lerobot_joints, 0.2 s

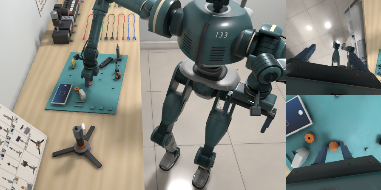R joints 37 100 -85 109 65 -44 -82, 240 -554 25, 4 -20 -98, -96 -29 2, 42. L joints 129 57 -107 112 -65 98 -127, 387 253 372, 0 0 -100, 0 -100 0, 110. Torso joints 396. Base. Camera 1003 269 1025, -59 -37 -71, -53 85 0
{"right_j1.pos": 37.2, "right_j2.pos": 100.4, "right_j3.pos": -84.9, "right_j4.pos": 108.8, "right_j5.pos": 64.7, "right_j6.pos": -44.0, "right_j7.pos": -82.0, "right_grip.pos": 38, "left_j1.pos": 129.3, "left_j2.pos": 57.4, "left_j3.pos": -107.0, "left_j4.pos": 112.2, "left_j5.pos": -64.8, "left_j6.pos": 97.6, "left_j7.pos": -126.6, "left_grip.pos": 100, "t1.pos": 395.8, "forward.pos": 0.0, "left.pos": 0.0, "turn_left.pos": 0.0}

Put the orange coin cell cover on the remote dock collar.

{"right_j1.pos": 36.8, "right_j2.pos": 99.5, "right_j3.pos": -85.3, "right_j4.pos": 107.9, "right_j5.pos": 64.2, "right_j6.pos": -43.4, "right_j7.pos": -81.5, "right_grip.pos": 38, "left_j1.pos": 129.2, "left_j2.pos": 57.2, "left_j3.pos": -107.1, "left_j4.pos": 112.1, "left_j5.pos": -64.7, "left_j6.pos": 97.6, "left_j7.pos": -126.5, "left_grip.pos": 100, "t1.pos": 395.7, "forward.pos": 0.0, "left.pos": 0.0, "turn_left.pos": 0.0}
